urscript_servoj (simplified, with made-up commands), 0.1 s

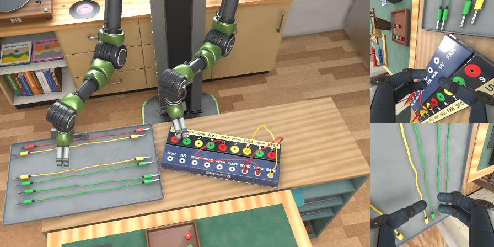R joints 26 19 83 -17 -109 -27, 563 -487 87, 44 -19 -88, 90 6 43, 18, tips 0 -18 129, 12 17 131, -12 17 131. L joints -38 14 94 2 -109 48, 533 -53 128, 61 10 -78, -77 -14 -62, 19, tips 0 19 130, 12 -17 130, -12 -16 130. Torso joints 635. Base. Camera 1293 -110 1269, -59 6 -81, 10 99 0
right: servoj([0.4524, 0.3238, 1.4495, -0.2951, -1.9019, -0.4734])
right: rq_move(218)
right: set_thumb([0.000, -0.018, 0.129])
right: set_index([0.012, 0.017, 0.131])
right: set_middle([-0.012, 0.017, 0.131])
left: servoj([-0.6578, 0.2512, 1.6491, 0.0297, -1.9100, 0.8437])
left: rq_move(217)
left: set_thumb([0.000, 0.019, 0.130])
left: set_index([0.012, -0.017, 0.130])
left: set_middle([-0.012, -0.016, 0.130])
set_torso([0.635])
set_base([0.000, 0.000, 0.0000])

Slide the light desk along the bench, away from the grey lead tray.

right: servoj([0.3778, 0.1825, 1.6522, -0.2063, -1.9193, -0.3343])
right: set_thumb([0.000, -0.018, 0.130])
left: servoj([-0.5829, 0.2676, 1.6851, 0.1213, -1.8836, 0.9649])
left: rq_move(218)
left: set_thumb([0.000, 0.018, 0.130])
left: set_middle([-0.012, -0.017, 0.131])
set_base([0.000, 0.000, 0.0001])
